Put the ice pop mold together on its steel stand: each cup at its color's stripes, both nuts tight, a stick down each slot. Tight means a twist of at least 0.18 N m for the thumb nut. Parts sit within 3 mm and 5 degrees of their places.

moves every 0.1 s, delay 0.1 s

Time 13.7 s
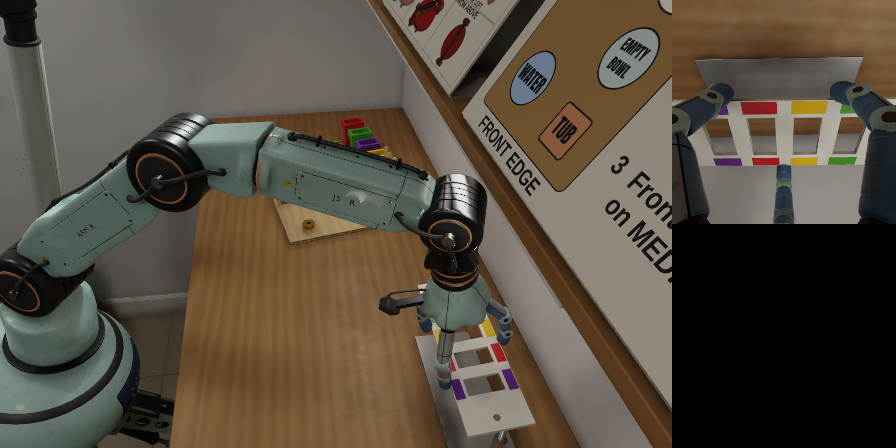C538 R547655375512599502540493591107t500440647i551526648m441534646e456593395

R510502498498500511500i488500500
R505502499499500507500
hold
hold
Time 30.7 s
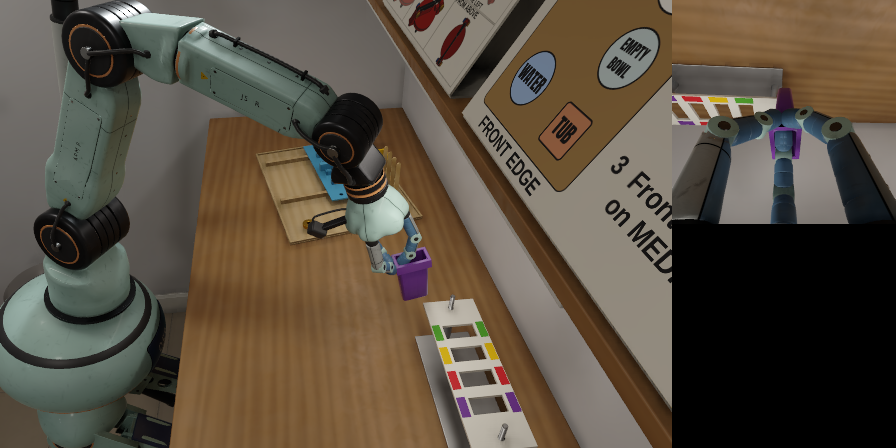C538 R526640398531595505534484593004t500490645i507501645m489506646e430566428

R514497437499502498500
R514497438500502498500
R516497440500502498500
R520500449
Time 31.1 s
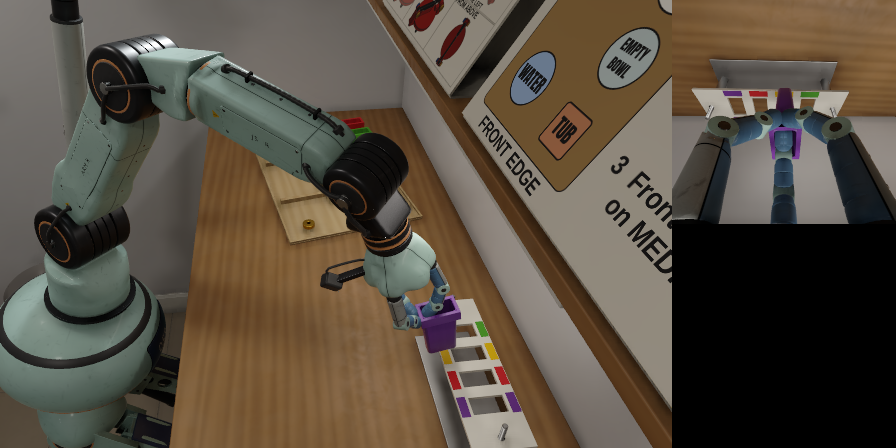C538 R532639370533594504536483592004t500490645i507501645m489506646e441575413

R524504462500501499500
R524506478
R521506493499501499500
R512503500
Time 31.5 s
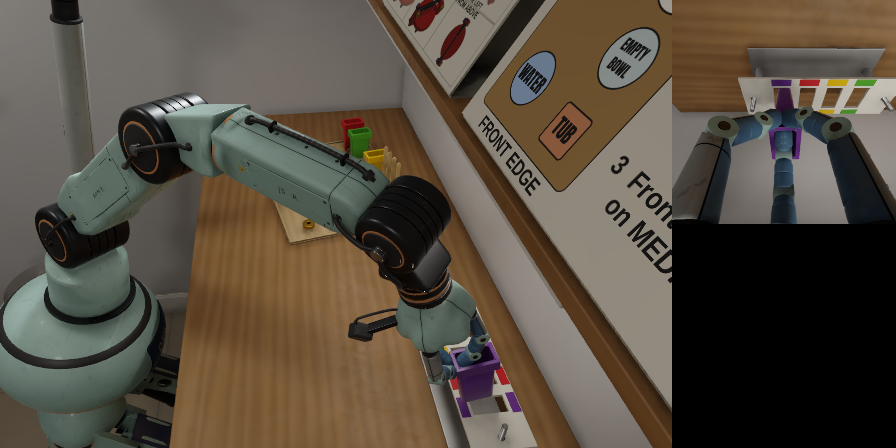C538 R542641356533594504537483592004t500490645i507501645m489506646e451588403

hold
hold
R500500500
hold
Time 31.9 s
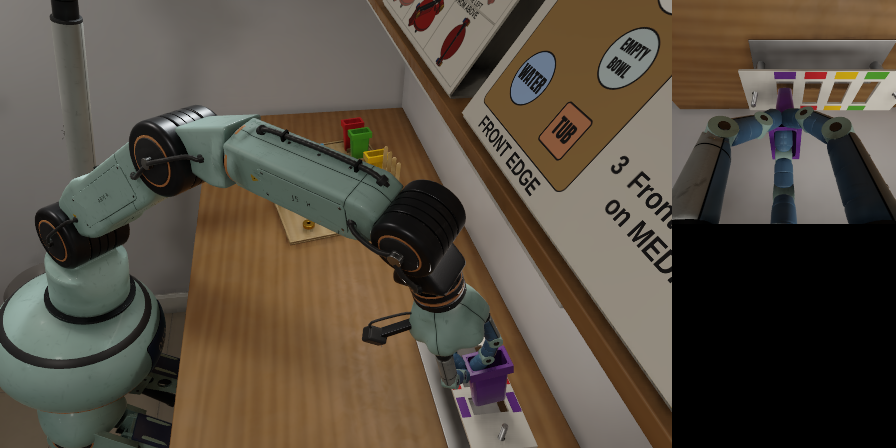C538 R544641356534594503537483591004t500490645i507501645m489506646e451589403

R501503500501501500500
R502507500502502500500
R503511500
R503513501501501501500
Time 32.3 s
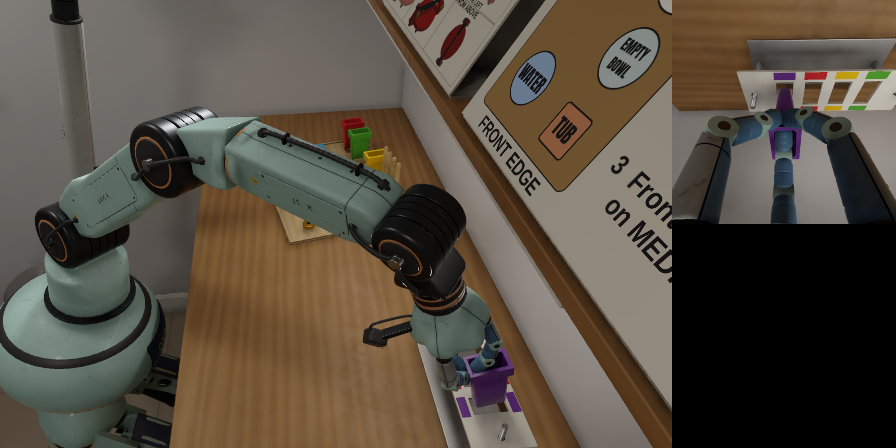C538 R544643356534594504538482591004t500490645i507501645m489506646e452590403

R503514501
R503516500
R504516501500500502500
R505516501499500504500
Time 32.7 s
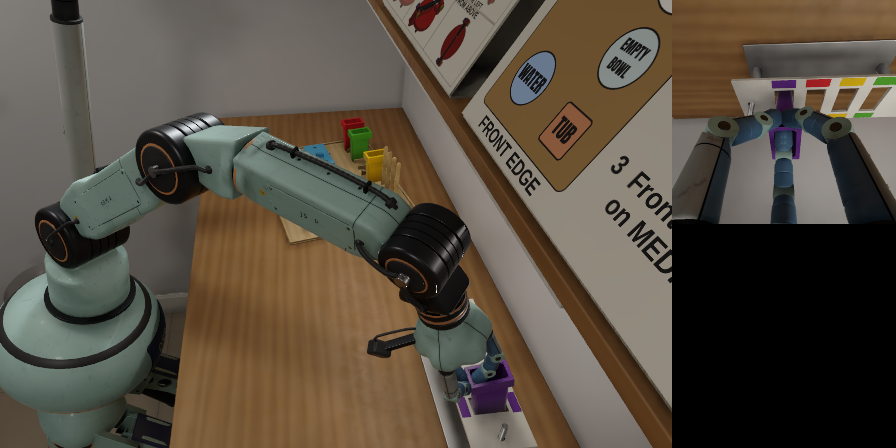C538 R546650356533594505539482590004t500490645i507501645m489506646e454593402

R506516501499500505500
R506514501499500506500
R505512500499500507500
R505511500499500507500
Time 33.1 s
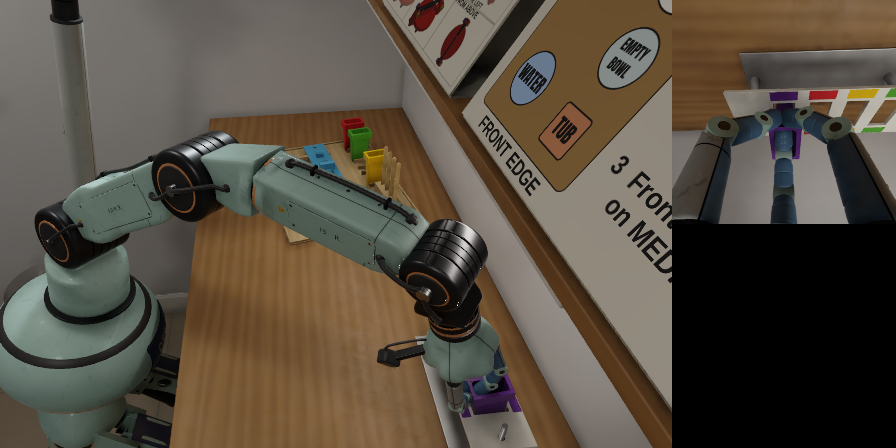C538 R548656357524597503541487590004t500490645i507501645m489506646e460602400

R503510501499500507500
R502508501499500505500
R501506500500500503500
R500504500
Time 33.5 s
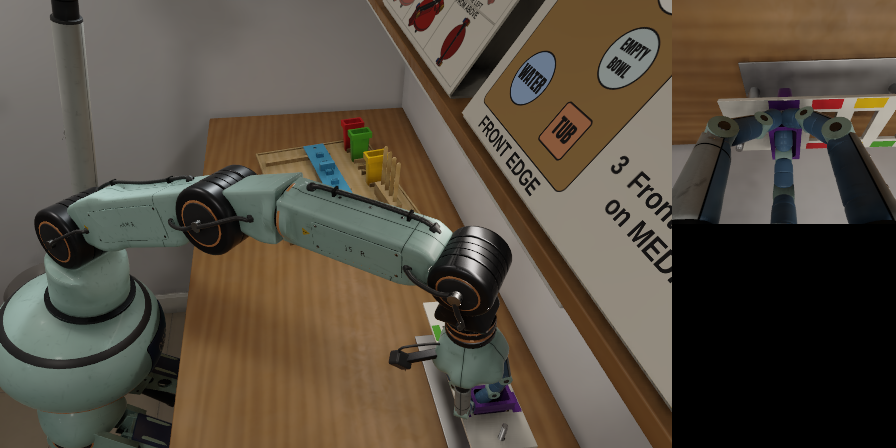C538 R549660357516599502542491590004t500490645i507501645m489506646e465612398

R500503500
Ri491499495m511493494
hold
hold
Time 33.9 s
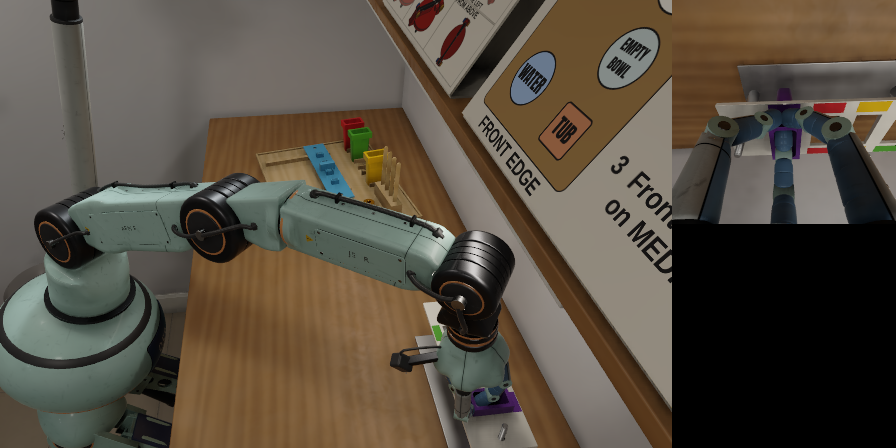C538 R549661357515599503542491590004t500490645i507501645m488506646e465612398

Rt500503499i495499498m506496497
Rt500499500i500500501m501500500
Rt500498500i502501500m498501500
Rt500496500i504502500m496502500
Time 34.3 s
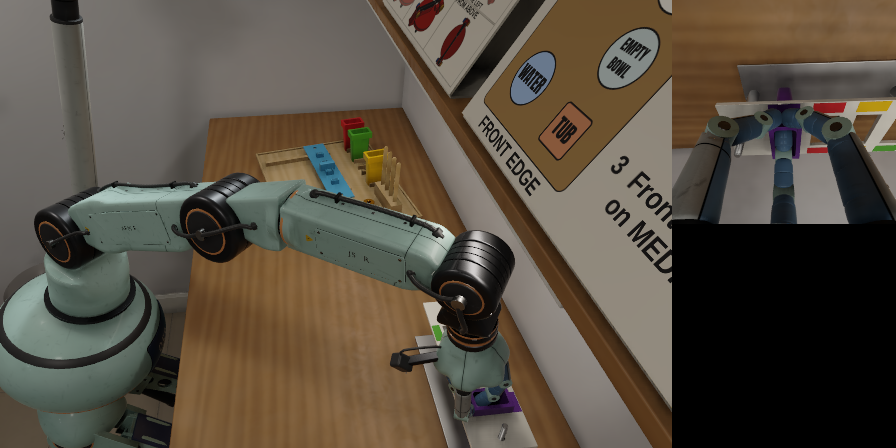C538 R549661357515599503542491590006t500489646i508501646m488507647e465612398

Rt500491500i510507500m493504499
Rt500491501i510508501
Rt500494501i507507501m497502500
Ri503504501
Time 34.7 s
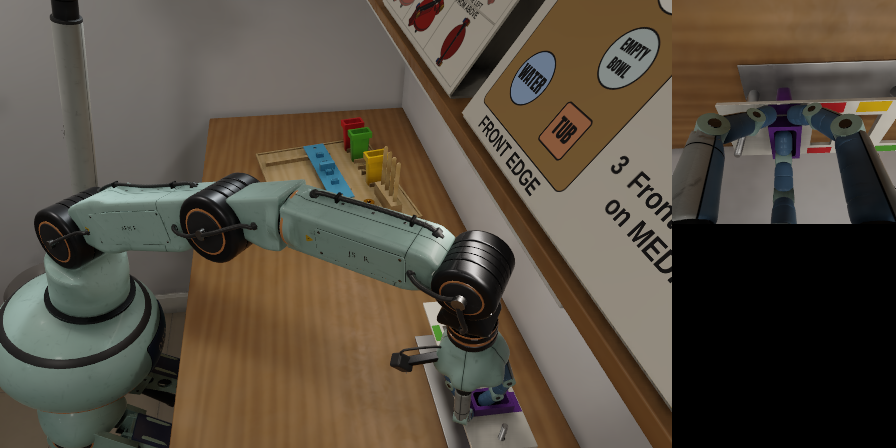C538 R549661357515599503542491590023t500480646i516508646m482510646e465612398

hold
hold
R498494500500500498500
R494484499501499493500
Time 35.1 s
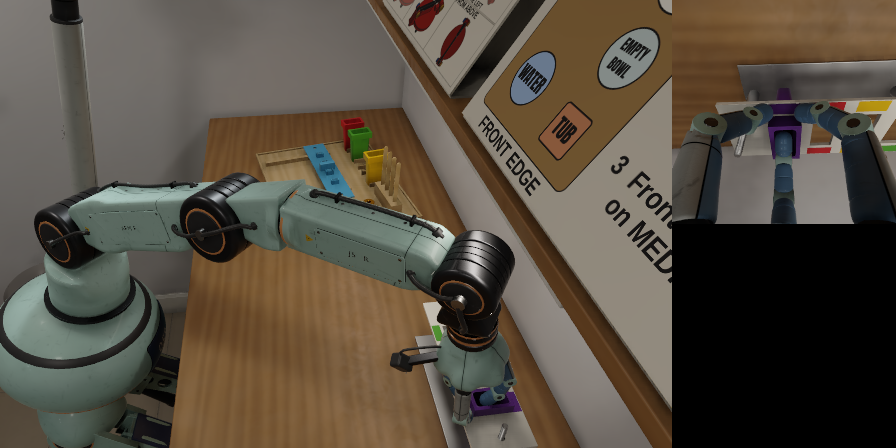C538 R549661357516599503542491590025t500479646i518510646m482510646e465612398

R485480501501499493500
R475485505
R475493519500500501500
R480497536499499504500
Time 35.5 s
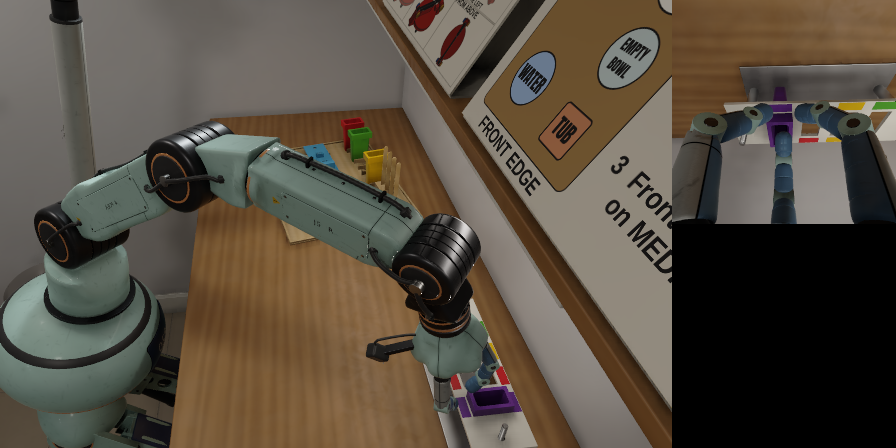C538 R540654360522597504540487591025t500479646i518510646m482510646e454590405

R485498550499499505500
R489499558500499504500
R490500561500498503500
R490500561500498503500
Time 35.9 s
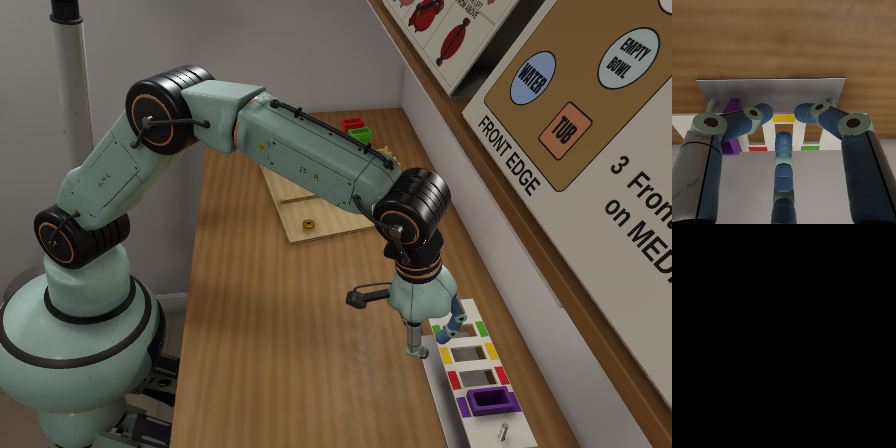C538 R535654381517598503539490591025t500479646i518510646m482510646e449580416

R490500562500498502500
R490500562
R491500561500498501500
R491500561
